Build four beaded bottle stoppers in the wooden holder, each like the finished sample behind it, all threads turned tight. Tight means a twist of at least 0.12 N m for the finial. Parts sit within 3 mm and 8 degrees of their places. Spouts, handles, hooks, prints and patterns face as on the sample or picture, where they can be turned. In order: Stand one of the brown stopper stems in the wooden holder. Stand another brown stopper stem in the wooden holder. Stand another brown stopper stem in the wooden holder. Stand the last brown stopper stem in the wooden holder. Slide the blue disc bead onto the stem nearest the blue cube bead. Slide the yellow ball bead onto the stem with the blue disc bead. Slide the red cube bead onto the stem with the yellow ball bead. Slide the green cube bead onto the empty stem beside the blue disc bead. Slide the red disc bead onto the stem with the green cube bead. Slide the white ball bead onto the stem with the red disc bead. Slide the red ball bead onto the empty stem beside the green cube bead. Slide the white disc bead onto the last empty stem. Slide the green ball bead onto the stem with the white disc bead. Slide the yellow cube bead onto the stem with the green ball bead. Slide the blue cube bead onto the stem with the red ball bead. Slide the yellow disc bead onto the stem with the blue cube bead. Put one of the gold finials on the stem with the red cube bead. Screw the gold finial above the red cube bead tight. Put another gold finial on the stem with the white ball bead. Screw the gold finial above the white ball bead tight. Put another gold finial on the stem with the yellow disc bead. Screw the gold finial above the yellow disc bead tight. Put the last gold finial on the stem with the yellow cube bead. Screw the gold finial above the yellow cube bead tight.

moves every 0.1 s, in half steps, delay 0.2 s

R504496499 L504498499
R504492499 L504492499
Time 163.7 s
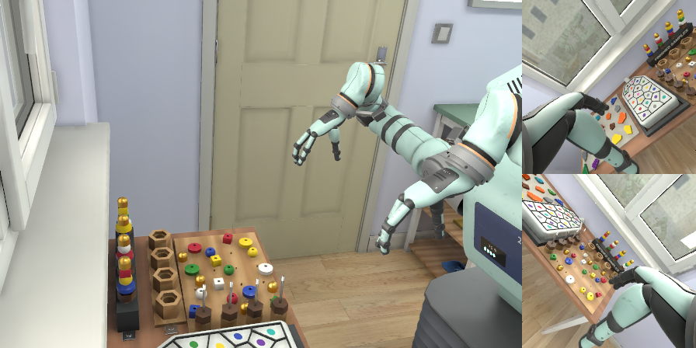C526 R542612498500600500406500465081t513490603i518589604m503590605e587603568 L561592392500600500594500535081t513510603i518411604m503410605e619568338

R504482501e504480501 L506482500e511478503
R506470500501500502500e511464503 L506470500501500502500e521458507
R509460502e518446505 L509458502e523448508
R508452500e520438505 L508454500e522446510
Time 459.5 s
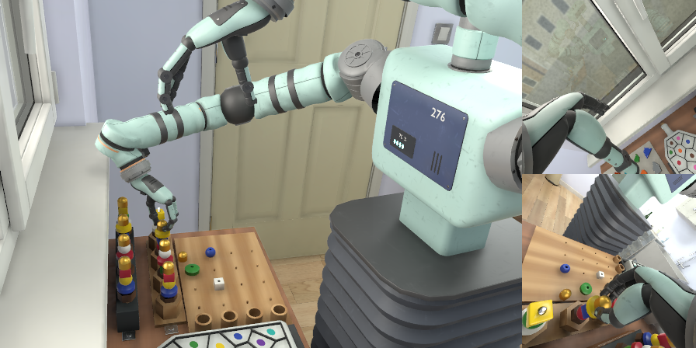C526 R456644471501600500587500451015t513526604i520553605m505554605e495589518 L488543382500600500593500537081t513510603i518411604m503410605e565509339

R504496501501582502500t501513496
R502496501498596501500t501516495i499493498m500492497
R502498501498602501500t501518494i499492498m500491496
R502498501500604500500m500490496
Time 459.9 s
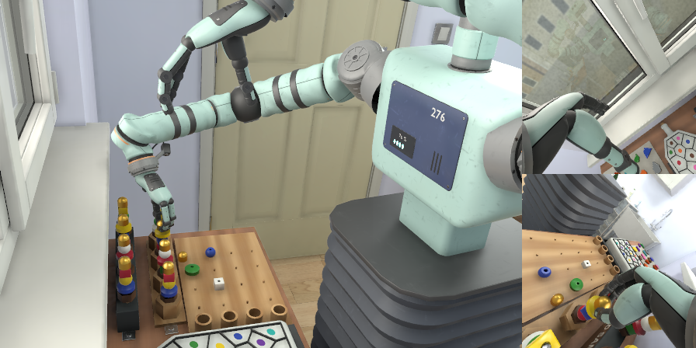C526 R457644471500600501554501416015t513526604i520553605m505553605e501591529 L488543382500600500593500537081t513510603i518411604m503410605e565509339

R504498499501604502500t502518494
R504498499499602502500t502517494m500491496e537496542
R506498498498602501500t502516495i498493498m500491497
R505498496500604500500t502514495i498494498m500492497
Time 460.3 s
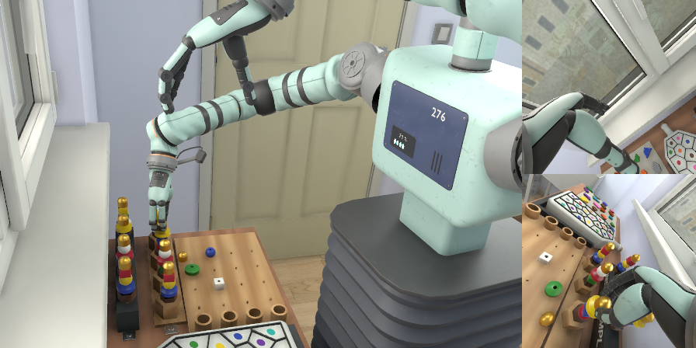C526 R457644471501600502468502405014t512526604i520553605m505553605e513591546 L488543382500600500593500537081t513510603i518411604m503410605e565509339

R503498497501604502500t502514496e519552480
R502498499501604502500t501513496i499495498m499493497
R502498499501606502500
R501498498502606501500t501513496
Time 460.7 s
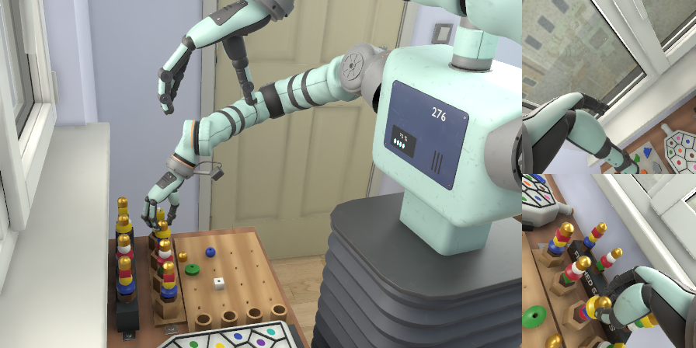C526 R457644471501600500416501446015t513526604i520553605m506553605e516596546 L488543382500600500593500537081t513510603i518411604m503410605e565509339

R501498498502604501500t502514496i499494499
R501498498502606501500t502516495i499493498m500492497
R501496498502606501500
R501496498504600501500e539570323
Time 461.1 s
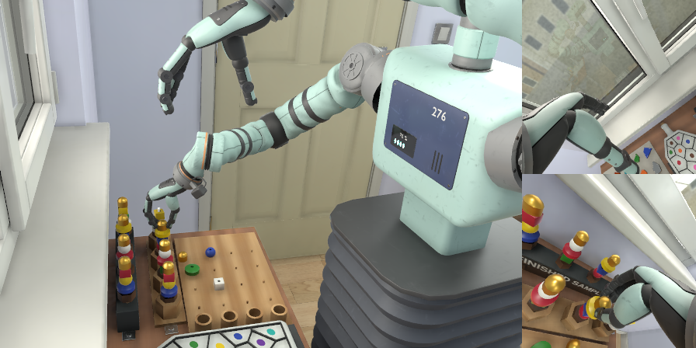C526 R457644471501600499403501523015t512526604i520553605m505553605e518611530 L488543382500600500593500537081t513510603i518411604m503410605e565509339

R503496497504580499500t501515495i499494498
R507498496504558499500e526514378
R506498498504532501500t501514495m500493497e514502432
hold
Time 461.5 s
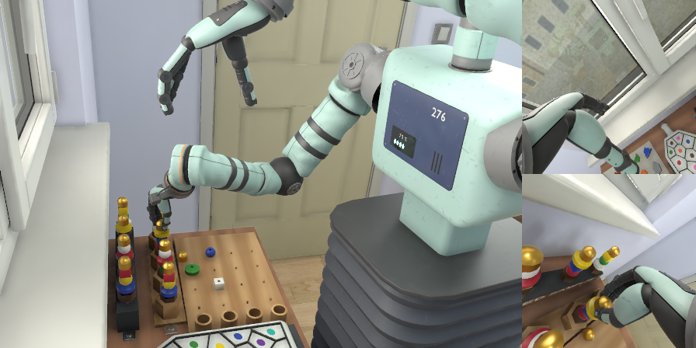C526 R456644471500600498442502582015t513526604i520553605m505553605e525625497 L488543382500600500593500537081t513510603i518411604m503410605e565509339

Rt501511497i500495499m500494498
R502498501t501509497i500496499m500495498
Rt501510497
hold
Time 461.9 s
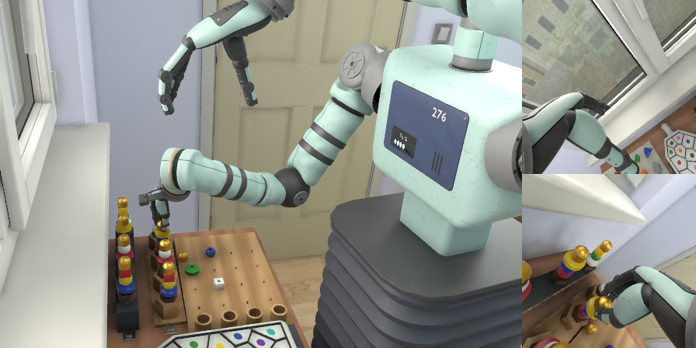C526 R457644471500600500455500589015t513526604i520553605m505554605e527626488 L488543382500600500593500537081t513510603i518411604m503410605e565509339

Rt500505499i499498499m500497499
Rt500501500i499500500m500499500
R502498501500496500500t500499500i500501500m500501500
R502498501499490498500t500499500i500502500m500502500e503502503
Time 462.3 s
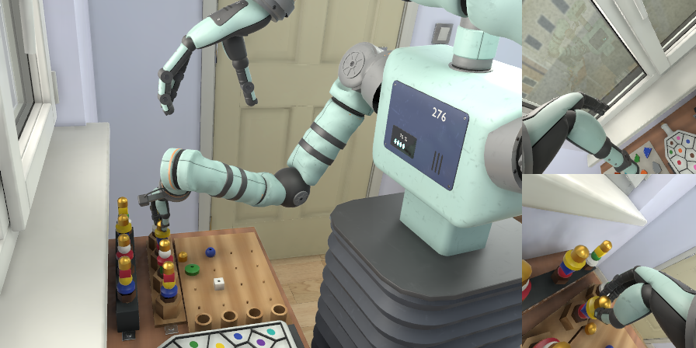C526 R457644471500600500454500589016t513525604i520553605m505554605e527626488 L488543382500600500593500537081t513510603i518411604m503410605e565509339

R502498499500478500500t500498500i500502500m500503500
R502496499500462500500t500497500i500503500m500503500
R501496502500440500500t500497500i500503500m500503500
R501496502498418501500e473474641
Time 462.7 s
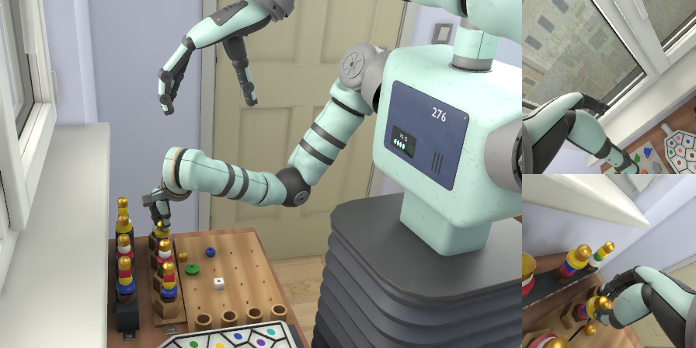C526 R457644470500600501443499582021t513523604i520556605m505556605e527626494 L488543381500600500593500537081t513510603i518411604m503410605e565509339

R503498503498404499500
R505498503499400498500t500499500
R505496503498400499500
R502494501498400499500t500499500i500501500
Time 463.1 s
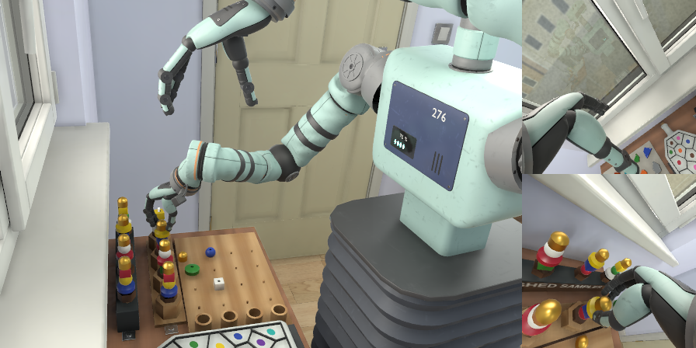C526 R457644471500600501405500533025t513521604i520558605m505559605e521617525 L488543382500600500593500537081t513510603i518411604m503410605e565509339

R502494499498412499500
R500494500498432499500
R500494500498456501500
R500494500
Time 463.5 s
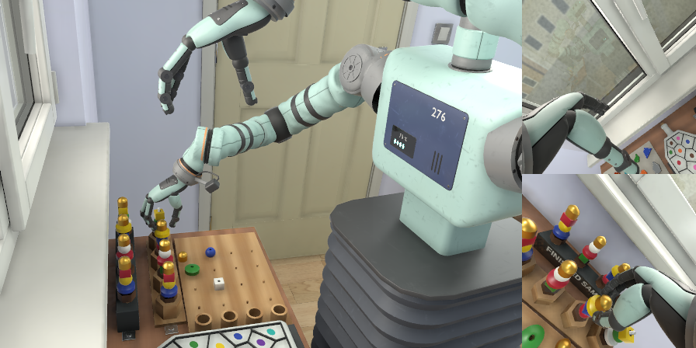C526 R457644471500600501404501471026t512520604i520559605m505559605e520606540 L488543382500600500593500537081t513510603i518411604m503410605e565509339

R502496499498496501500
R502496499
hold
Rt500505500i500496500m500495500
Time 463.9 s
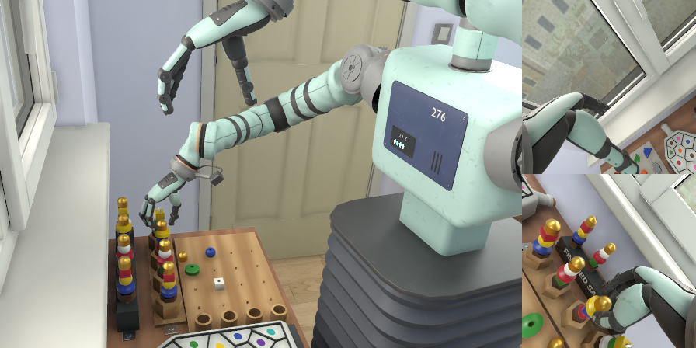C526 R457644471500600501412500452027t512520604i520559605m505559605e519602543 L488543382500600500593500537081t513510603i518411604m503410605e565509339

hold
Ri500496500m500495500
Rt500504500i500496500m500496500
Rt500499500i500498500m500499500
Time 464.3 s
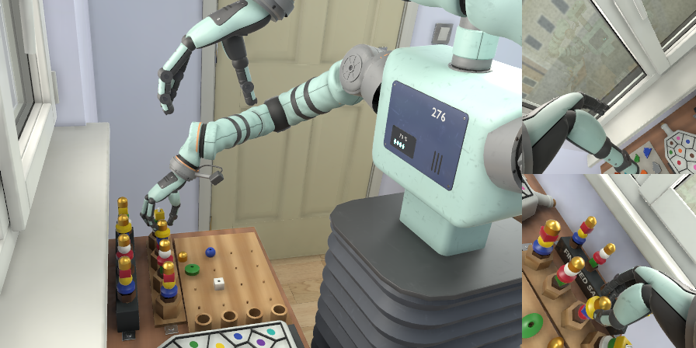C526 R457644471500600500412500452020t513523604i520556605m505555605e519602543 L488543382500600500593500537081t513510603i518411604m503410605e565509339

Rt501513496i499495498m500493497
Rt503527489i498489496m499487494
Rt504533484i498486494m499484492
R502496499500508500500t503528487i498488495m499485493
R502496499500520500500t502520492i499490497m499487495
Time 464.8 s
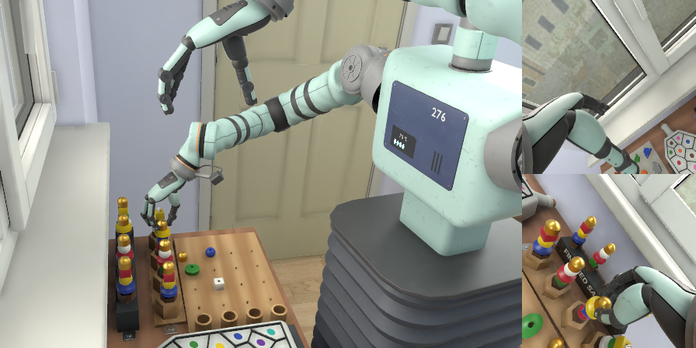C526 R457644471500600500412500452015t513526604i520553604m505554605e519602543 L488543382500600500593500537081t513510603i518411604m503410605e565509339

R503496497500534500500t501519493i499491498m499488495
R503496497500550500500t501518493i499492498
R504498499500566500500t501516494m500489495
R502498499502580499500t501517494
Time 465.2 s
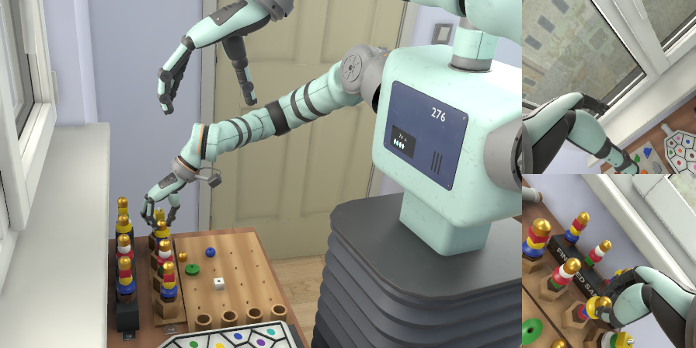C526 R457644471500600500406500466014t513527604i520553605m504554605e520605541 L488543382500600500593500537081t513510603i518411604m503410605e565509339

R501496498502590499500
R501498498502592499500t501519493
R501498498502592501500
R503496497502592501500
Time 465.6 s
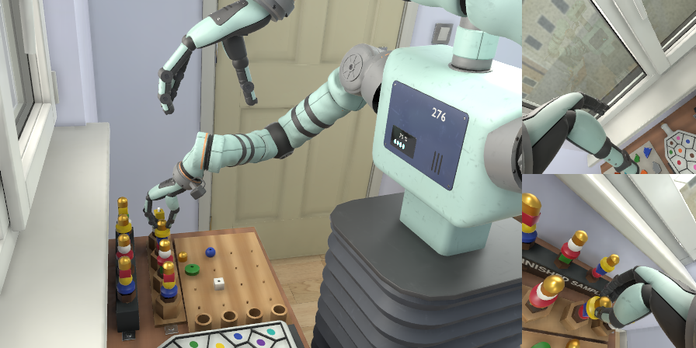C526 R457644471501600499405501532014t513526604i520552605m505553605e522620519 L488543382500600500593500537081t513510603i518411604m503410605e565509339

R503496497502582499500
R503498497502564499500
R504498499502540501500
R504498499502516501500
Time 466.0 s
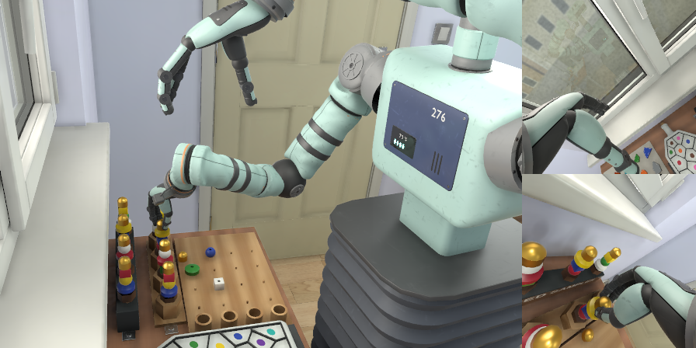C526 R456644471501600499444501583014t513526604i520552605m505554605e527626491 L488543382500600500593500537081t513510603i518411604m503410605e565509339

R504498501502504499500
R502498501t500513496i499495498m500492497
hold
R502498499
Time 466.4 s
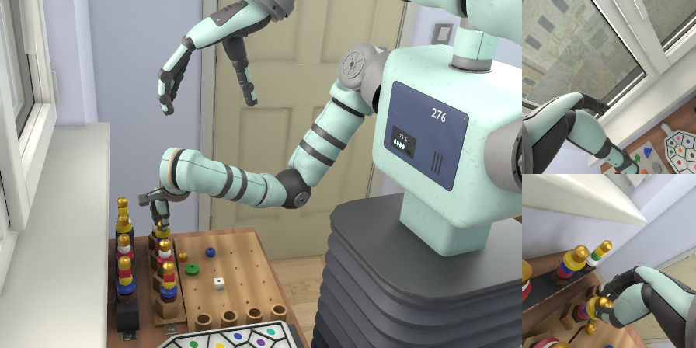C526 R457644471500600500455500589014t513526604i520552605m505554605e527626487 L488543382500600500593500537081t513510603i518411604m503410605e565509339

hold
Rt500507498i500497499m500496498
Rt500501500i500500501m500499500
R502498501500496500500t500499500i500501500m500501500
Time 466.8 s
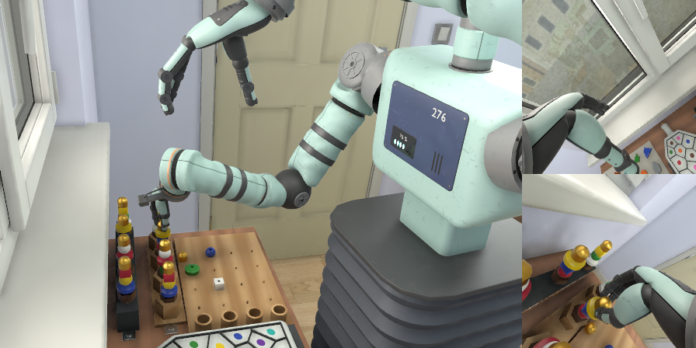C526 R457644471500600501454500589015t512526604i520552604m505554605e527626487 L488543382500600500593500537081t513510603i518411604m503410605e565509339

R502498501500492500500t500499500i500502500m500502500
R502498501498482501500t500498500i500502500m500502500
R501496502498466501500t500498500i500503500m500503500
R501496502500446500500t500497500i500503500m500503500e484492592
